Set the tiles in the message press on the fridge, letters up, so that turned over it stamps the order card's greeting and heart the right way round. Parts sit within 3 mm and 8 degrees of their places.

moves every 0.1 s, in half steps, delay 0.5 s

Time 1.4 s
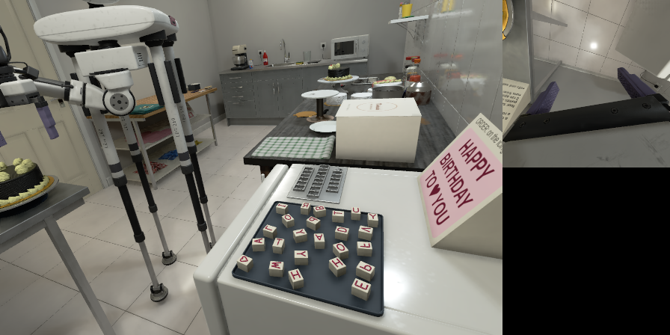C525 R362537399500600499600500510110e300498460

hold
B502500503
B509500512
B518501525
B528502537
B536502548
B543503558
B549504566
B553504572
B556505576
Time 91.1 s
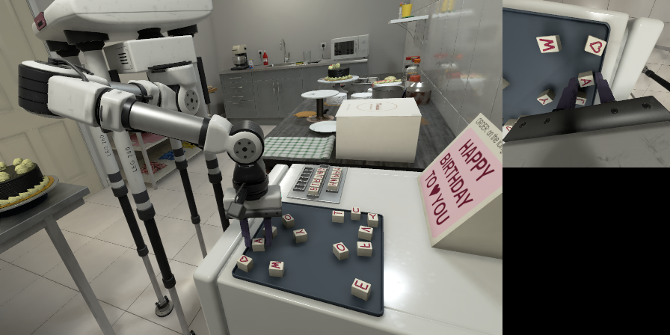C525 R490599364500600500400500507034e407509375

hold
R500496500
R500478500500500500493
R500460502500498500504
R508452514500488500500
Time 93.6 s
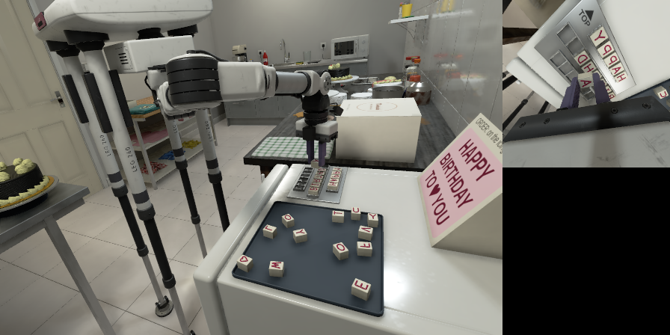C525 R539589435500600500575500434025e472514374

hold
hold
hold
hold
hold
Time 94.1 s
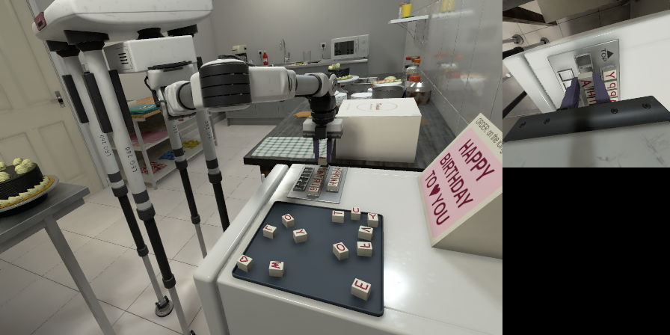C525 R545592444500600500592500460025e484517380

hold
R500506500
R500514500
R500520500
R500522500
R500522500
R500518500
R500512500
R500508500500502500510
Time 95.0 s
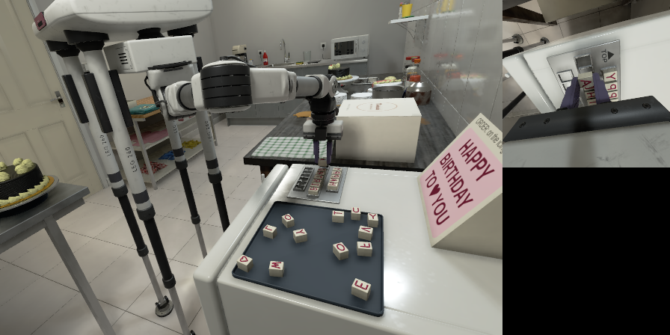C525 R545594444500600500592500460025e485518380

R500504500500502500509
hold
hold
hold
hold
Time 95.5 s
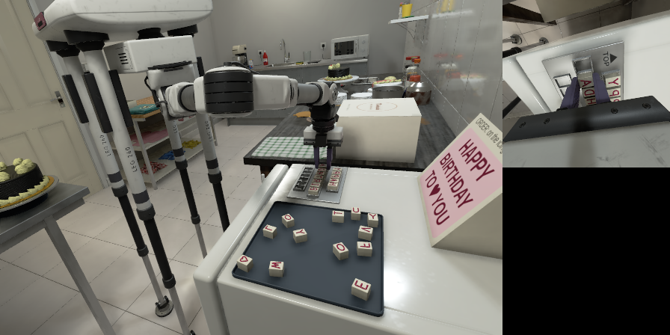C525 R545598444500600500592500460025e486521380

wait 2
R500486502
R500472498500498500500
R494464486500496500500
R486464468500494500500
R476474442500488500500
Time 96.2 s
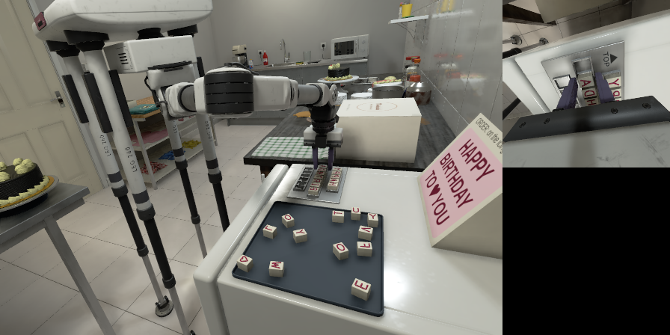C525 R545599444500600500591500459034e486521380

R468486418502482500500
R458494398502476500500
R454494388500474500500
R452494384500474500500
R452496384500474500500
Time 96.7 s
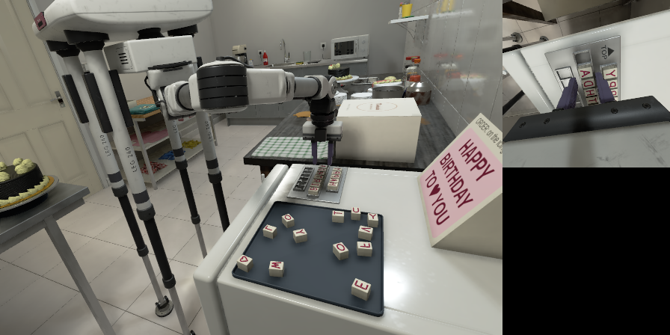C525 R544592441500600500592500461034e482517378

R452500384500474502500
R452502384500474502500
R452504384500474500500
R452506384500474500500
R456508394500476500500
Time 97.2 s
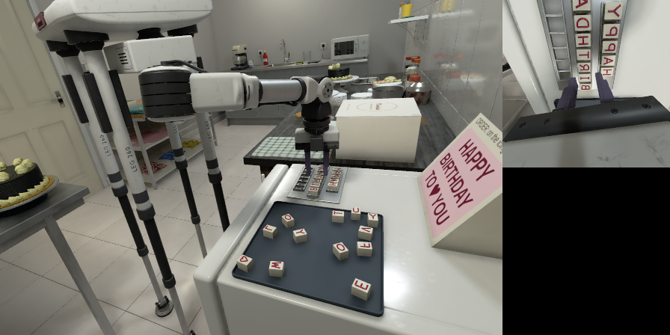C525 R533590415500600500598500481034e457517369

R462510406500478500500
R470514428500484500500
R478518450498490500500
R488516472498494500500
R494512484
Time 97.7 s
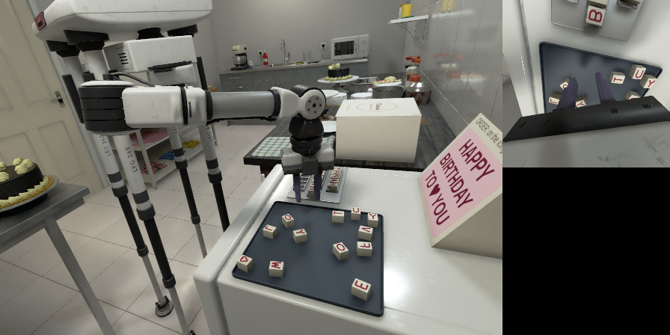C525 R521590385500600500600500504034e434519367

R498506494500498500500
hold
hold
hold
hold
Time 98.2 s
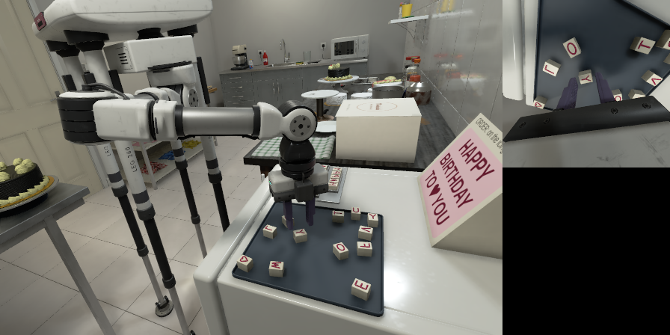C525 R513594369500600500599500517034e425522368

R500506498
R500514498
R500520498
R500522500
R500518500
R500510500500500500486
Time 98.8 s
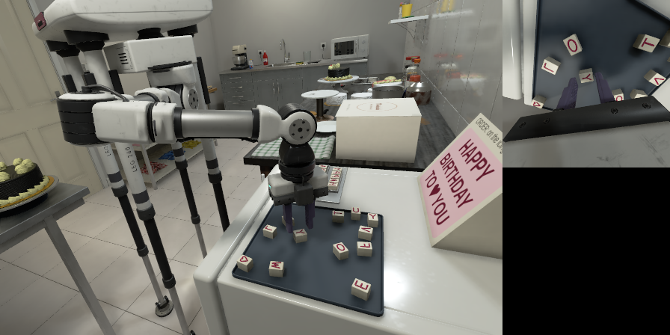C525 R513595368500600500598500518034e424522367

hold
hold
hold
hold
hold
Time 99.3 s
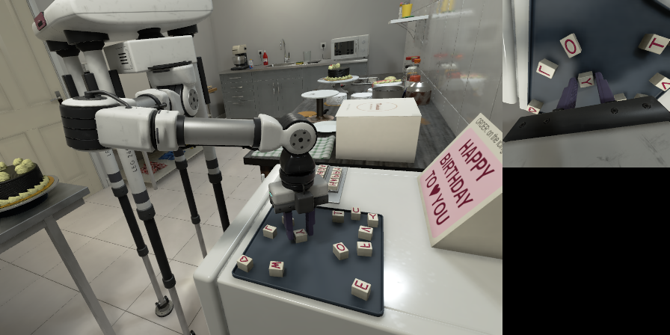C525 R513599368500600500598500518034e425524367

R500496500
R500478500500500500493
R502460502500500500504
R506452516500502500500
R514456534500506500500
R526468562500512500500e528488498
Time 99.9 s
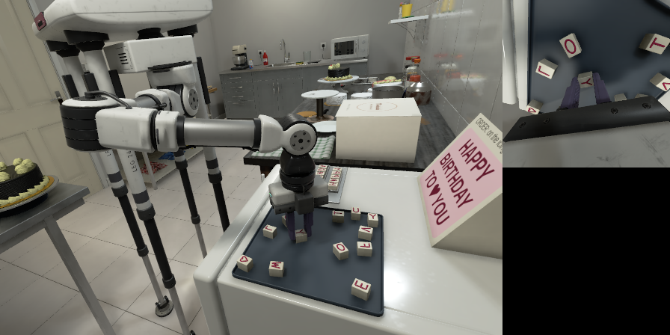C525 R513600367500600500598500518025e425524367

R536482588500518502500
R546490610500524502500
R550492620500526500500
R552494624500526500500
R553498626500526500500
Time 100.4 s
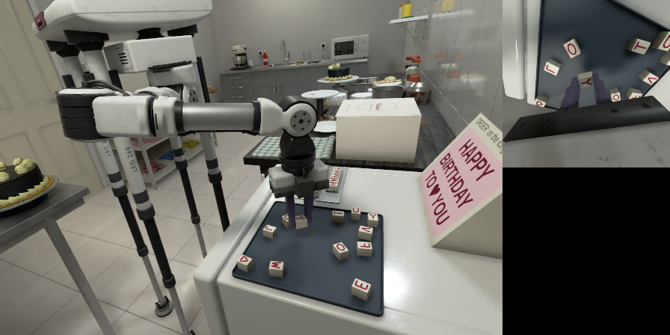C525 R514591371500600500599500516025e426520368

R553500626500526500500
R553502624500526498500
R553504626500526498500
R551506624500526498500
R546508614500524500500
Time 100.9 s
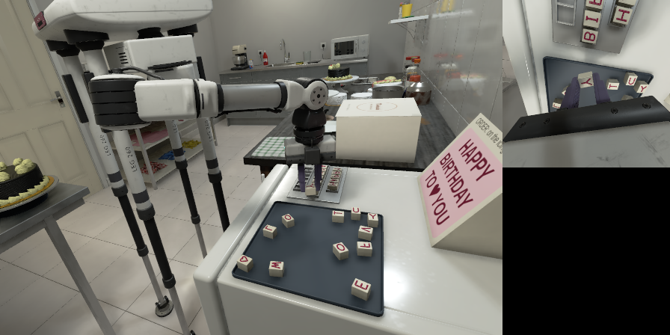C525 R526587398500600500600500496025e443516367

R542508600500520500500
R532512578500516500500
R522516554500512498500
R512516530
R508512516502502498500
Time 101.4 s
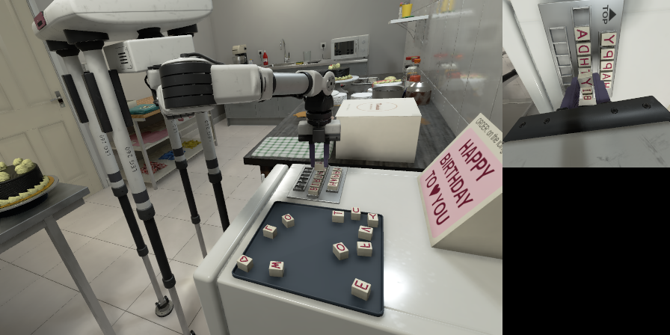C525 R540588431500600500596500473025e472515374

R504506506502502500500
hold
hold
hold
hold
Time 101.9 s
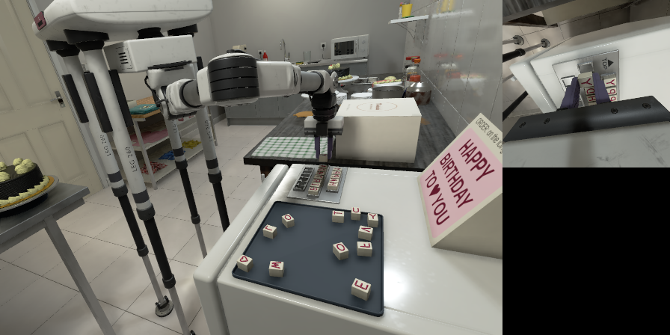C525 R547592449500600499592500461025e489516383

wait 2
R500506500
R500514498
R500520498
R500522500
R500520500
R500518500
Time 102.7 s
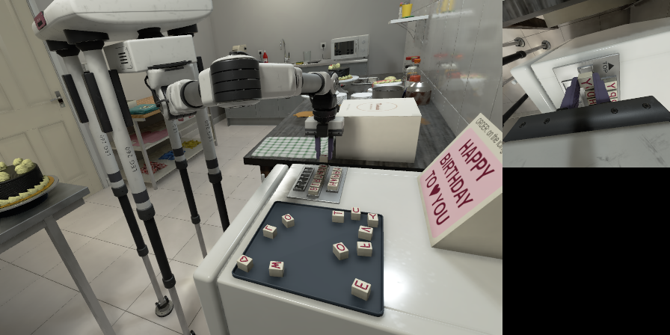C525 R548592449500600500592500460025e489517383

R500514500
R500510500498500500510
R500504500498500500509
R500500500500500500500
hold
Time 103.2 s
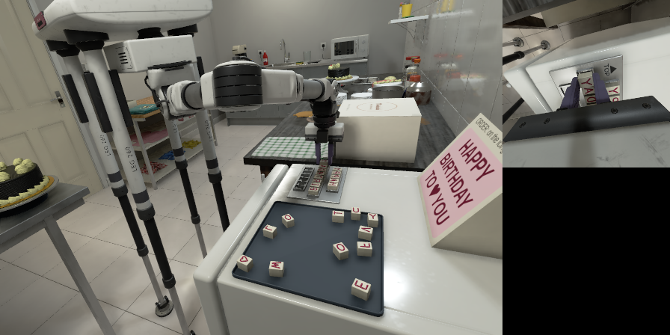C525 R548597449500600500592500460025e490519383

hold
hold
hold
hold
R500486500
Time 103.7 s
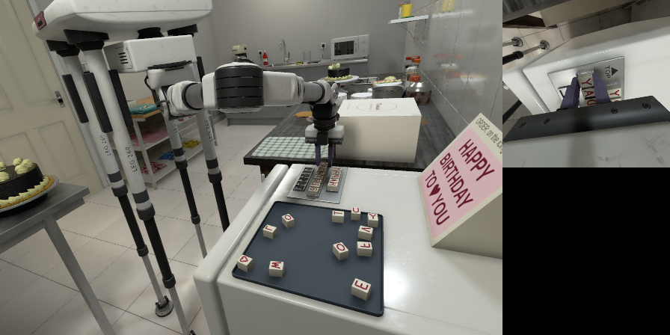C525 R548599449500600500592500460032e491520383

R500472498500502500500
R498462490500512500500
R496464480500526500500
R494474462500550500500
R492488444500572500500
R492494430500588500500
R490496424498596500500e448492474
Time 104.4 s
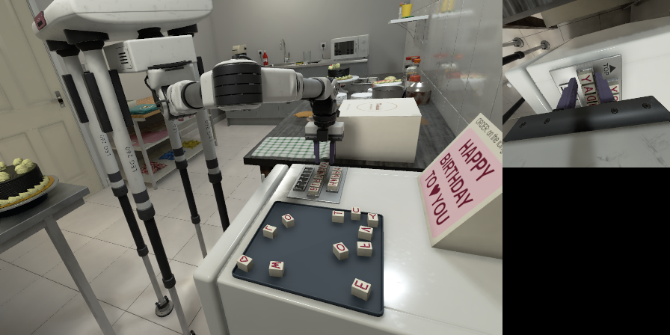C525 R548595449500600500591500459034e490518383

R490494422498600500500e446490476
R490496422498600500500
R490496420500600500500
R488498422500602500500
R488500422498602500500
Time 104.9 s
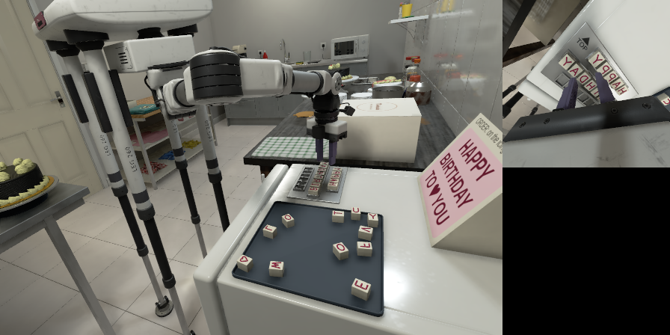C525 R546590436500600500554500416034e481513379

R490500422498602500500
R490502420500600500500
R490504420500600500500
R490504422498600500500
R490504424498600500500
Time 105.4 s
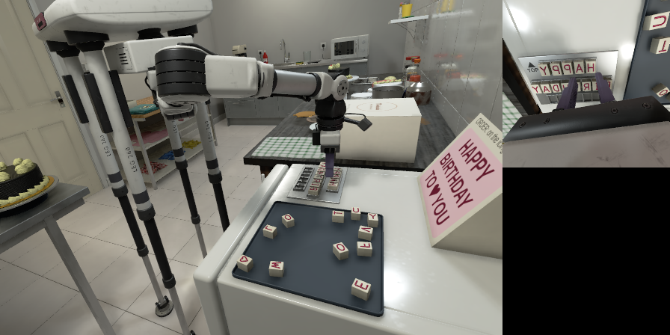C525 R543589416500600500466500406034e467510374

R490506428500592500500
R492508436500582500500
R494512450498562500500
R496516466498544500500
R498516482500526500500
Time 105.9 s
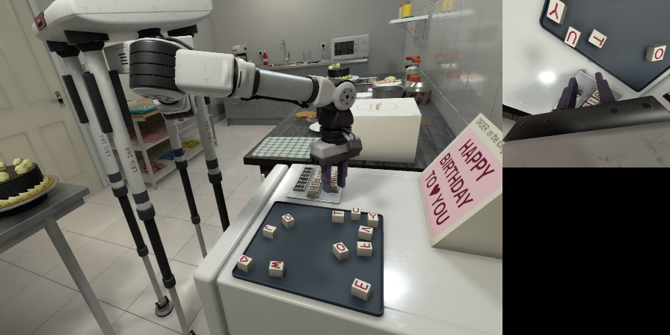C525 R540590395500600500405500469034e458506372

R498512492500514500500
R500506496
hold
R500500500
hold
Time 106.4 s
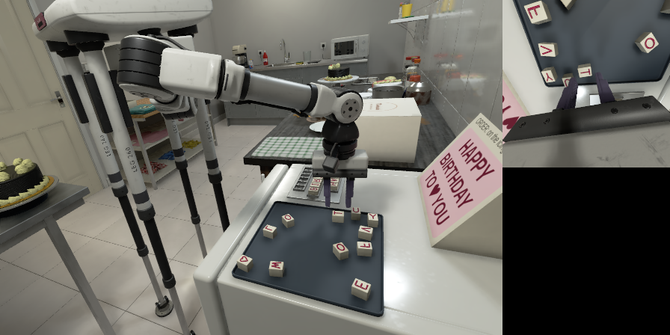C525 R538593382500600500404500527034e454505372

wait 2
R500508500
R498516498
R498522498
R500524498
R500520500
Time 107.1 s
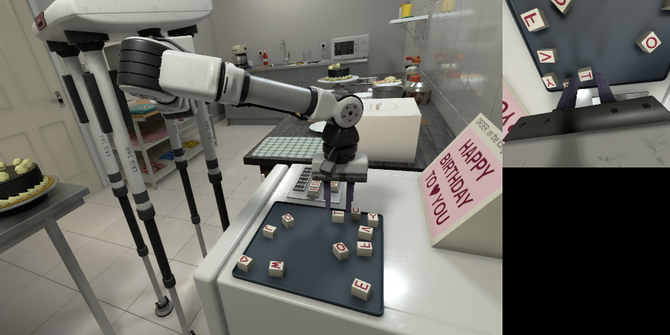C525 R538594381500600500405500530034e454506371

R500512500500498500486
hold
R500500500500500500500
hold
hold
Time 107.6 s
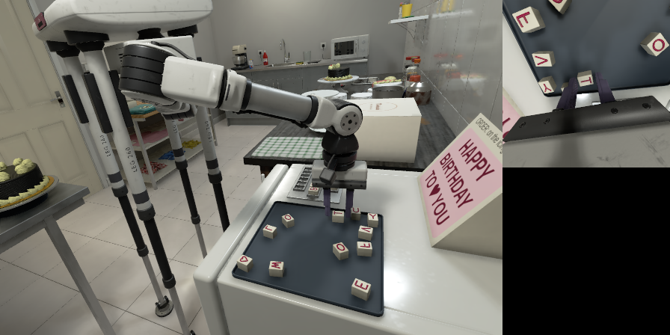C525 R538599381500600500405500530034e454508371

hold
R500496500
R500478500500500500493
R500460502500498500504
R498452506500488500500
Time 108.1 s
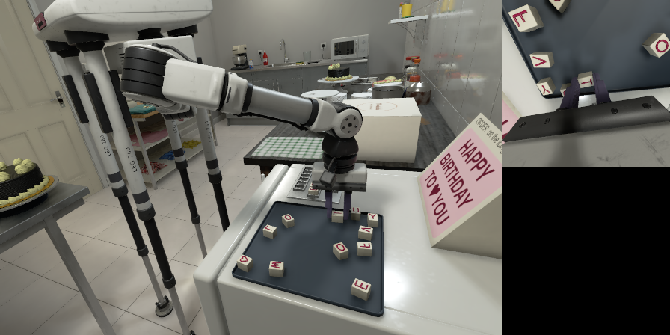C525 R538600381500600500404500530025e455509371

R496456512500474500500e488488502
R490470522502450500500
R488484532502430500500
R484492540500414502500
R482494544500404502500
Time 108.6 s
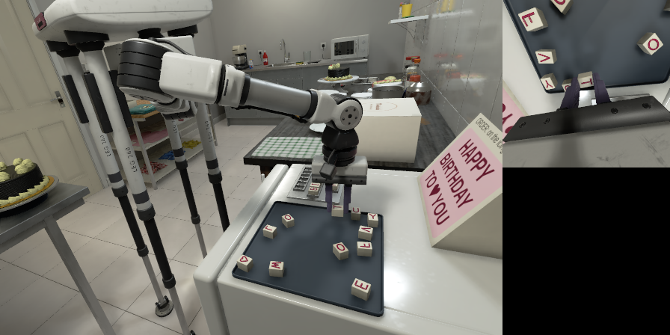C525 R538595381500600500404500528025e454506371

R482496546500400500500
R482496544502398500500
R482498546502398500500
R482498546502400500500
R482500546502400500500
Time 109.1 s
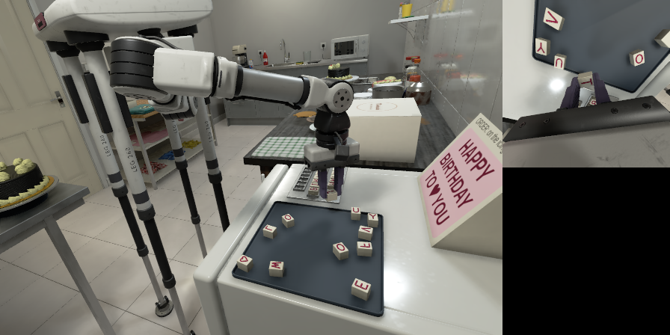C525 R535589389500600500404500472025e451505371

R482502544502398500500
R482504544500398500500
R482504546500400500500
R482504546502400500500
R482506544502400502500
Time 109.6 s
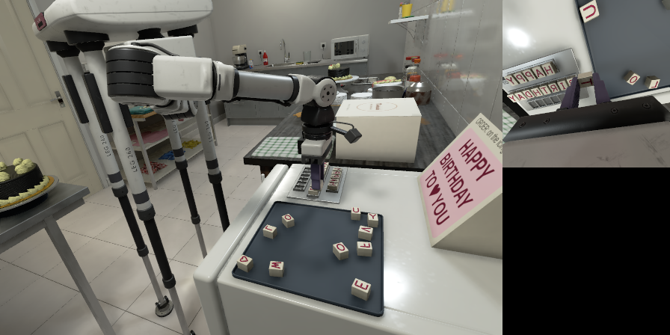C525 R530588401500600500463500407025e449508370

R484508542502408500500
R486508538500418500500
R488512528500438500500
R492516518500456500500
R496516510502474500500
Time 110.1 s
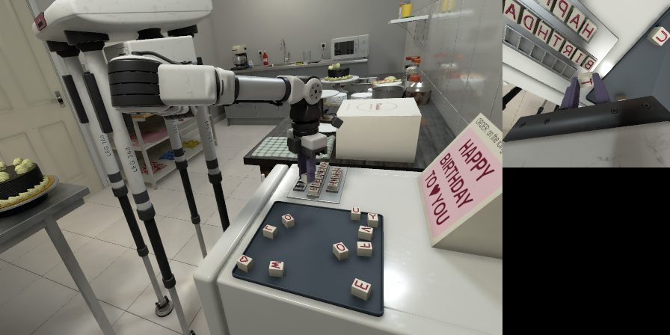C525 R525588412500600500551500414025e449511369

R498512506500486500500
hold
hold
hold
hold
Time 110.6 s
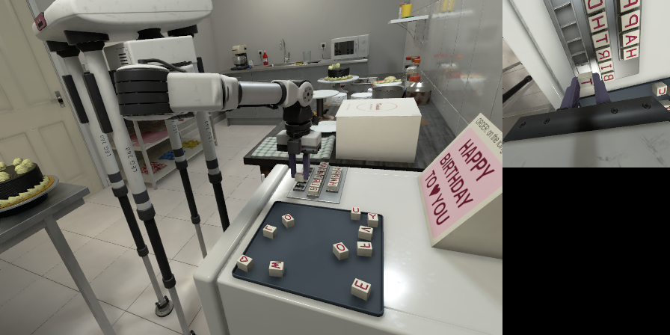C525 R523592420500600500590500456025e451515369

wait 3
R500502502
R498504506
R498508506
R500512502
R500516498
R500518498
R500518500
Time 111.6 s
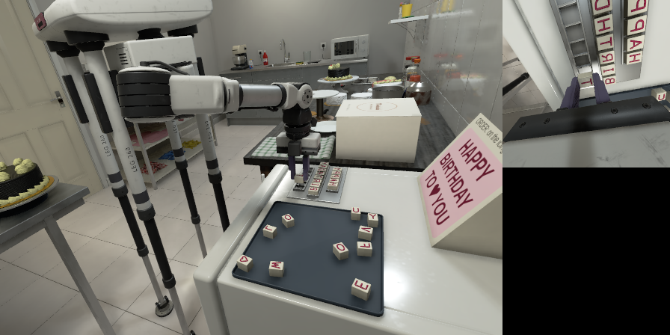C525 R522593421500600500591500459025e452516368

R500516500
R500512500
R500508500500500500510
R500504500500500500509
hold
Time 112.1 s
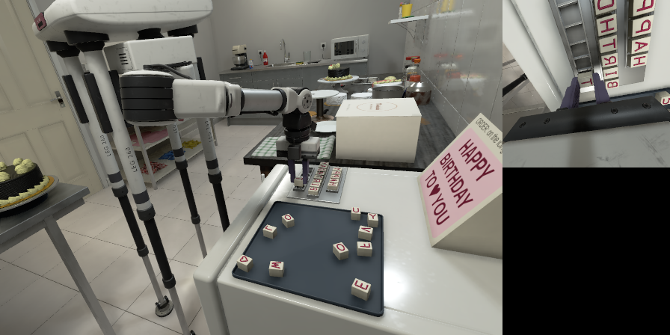C525 R522596421500600500591500460025e452517368

hold
hold
hold
hold
hold
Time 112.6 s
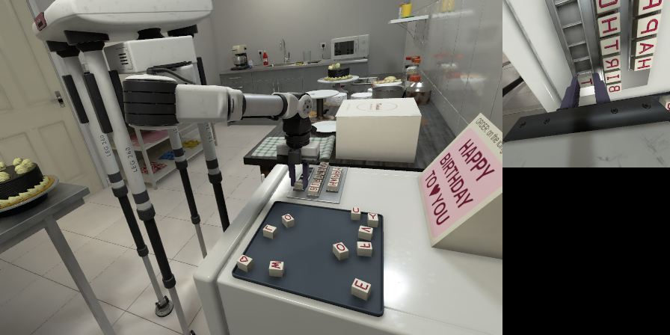C525 R522599421500600500591500460025e453519368

R500486500
R500474498
R496464486500508500500
R490464470500518500500
R480470444500532500500
R472482420500544500500
R464492400500554500500
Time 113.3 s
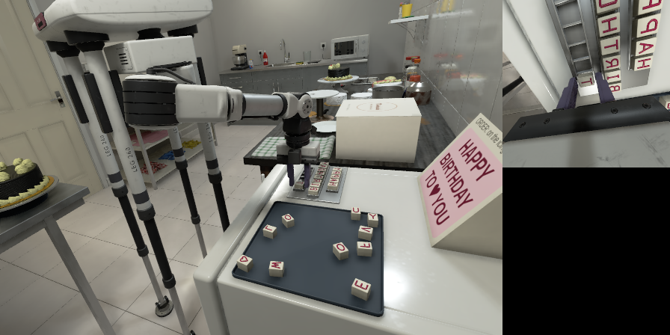C525 R522598421500600500591500460034e453518368

R462498392500560500500
R464506394500558500500
R468514406500552500500
R474520428500540502500
R482518450498528502500
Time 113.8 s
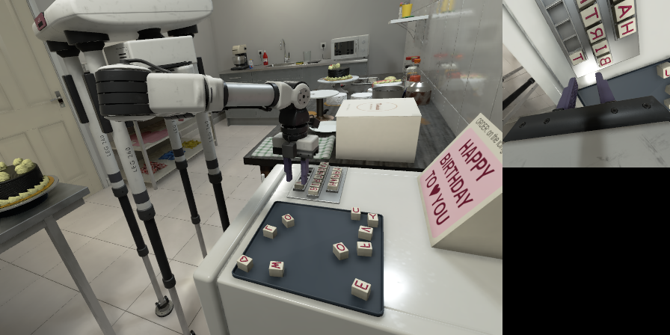C525 R518590410500600500581500441034e441514368

R490516472498516500500
R494512486500508500500
R498506494
hold
hold
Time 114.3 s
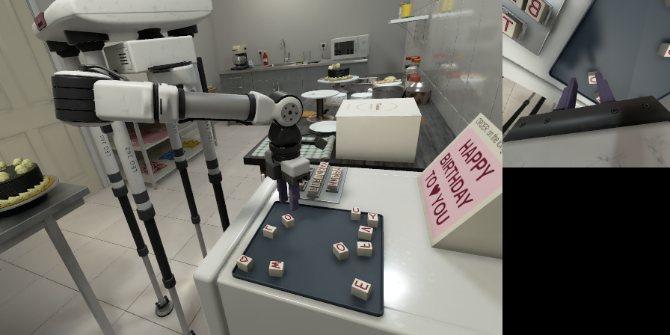C525 R510592386500600501545501411034e424514369

hold
hold
R502506502
R502514504498502500500
R502520502
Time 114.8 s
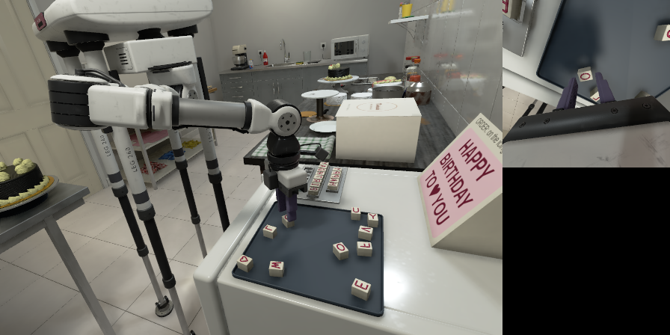C525 R508595382500600500538501407034e422515369

R500522500
R500516500
R500508500500500500486
R500504500
hold
hold
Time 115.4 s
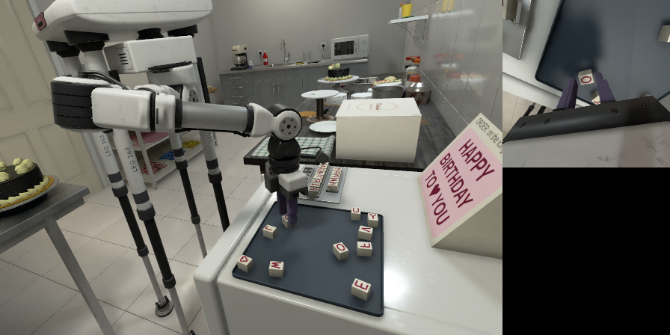C525 R508598382500600500537500407034e423516369

hold
hold
R500496500
R500478500500500500493
R500458502500498500504
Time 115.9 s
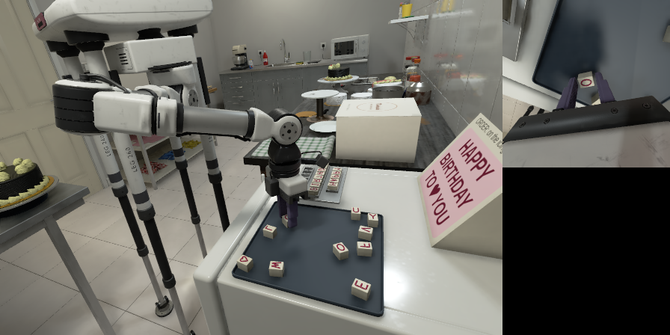C525 R508600382500600500537500407032e423517368

R506452516500492500500
R512456536502482500500
R524466564502468500500
R534476590500456500500
R542486614500444500500
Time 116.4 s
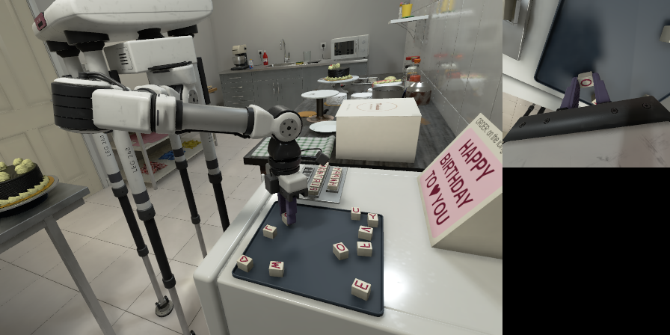C525 R508597382500600500537500407025e423516369

R544496624500438500500
R542506618502442500500
R536514604502448500500
R528518580502460500500
R520520558500472500500
